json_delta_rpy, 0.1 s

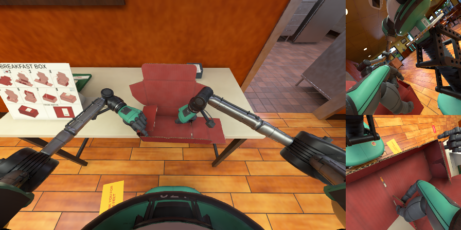R 471 -92 835, 38 -33 -86, -18 89 -42, 27, tips 19 32 124, 18 44 123, 0 102 124, -10 43 56, -22 42 51. L 368 143 884, -31 -46 -83, 48 68 -55, 43, tips 15 -5 124, 15 -83 126, 6 -44 74, -10 -40 66, -21 -39 59. Base. Head 0 48. Camera 106 1 1348, 62 0 -79, 0 -100 0

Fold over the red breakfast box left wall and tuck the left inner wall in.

{"right": {"grip": 0.12}, "left": {"position": {"x": 2.0, "y": 1.4, "z": 2.4}, "rotation": {"roll": -2.5, "pitch": 1.0, "yaw": 1.5}, "grip": 0.40, "thumb": {"thumb_x": 0.0, "thumb_y": -1.4, "thumb_z": 0.1}}}
